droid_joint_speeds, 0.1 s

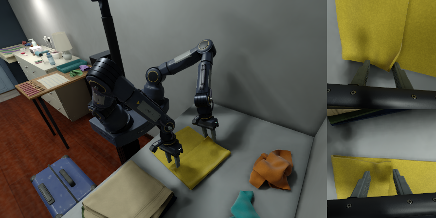R joints -5 42 8 115 -63 33 160, 444 -130 896, 18 -4 -98, -98 7 -18, 44. L joints 22 54 42 108 -89 49 -26, 505 118 895, 30 -5 -95, -94 17 -30, 45. Torso joints 574. Base. Camera 798 -542 1600, -56 59 -58, 76 64 -8

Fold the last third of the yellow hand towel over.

[0.01, -0.30, 0.20, 0.16, 0.29, 0.22, -0.29, 0.58, 0.07, -0.29, 0.20, 0.13, 0.51, 0.18, -0.32, 0.58, 0.000, 0.000, 0.000, 0.00]
